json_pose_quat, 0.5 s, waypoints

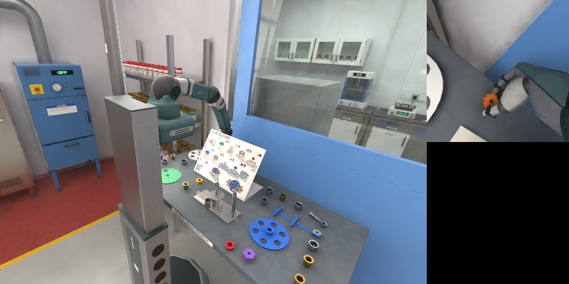R 633 159 8, -37 7 -93, 93 1 -37, 25, tips 15 4 125, 20 44 117, 7 43 74. Base. Camera -393 -727 729, 65 64 -40, 71 -70 5
{"arm": {"position": [0.633, 0.159, 0.008], "rotation": [0.158, -0.696, -0.692, 0.107], "gripper": 0.025, "thumb": [0.015, 0.004, 0.125], "index": [0.020, 0.044, 0.117], "middle": [0.007, 0.043, 0.074]}, "base": [0.000, 0.000, 0.000]}

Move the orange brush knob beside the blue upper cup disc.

{"arm": {"position": [0.633, 0.159, 0.023], "gripper": 0.009, "thumb": [0.016, 0.012, 0.126], "index": [0.020, 0.040, 0.115]}}
